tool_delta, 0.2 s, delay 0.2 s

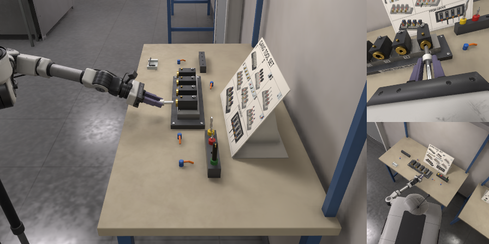R -96 678 1098, 91 41 0, 0 0 -100, 23. Base. Camera 1610, 0 57 82, 100 0 0

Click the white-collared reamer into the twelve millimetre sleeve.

R502498509500501500477
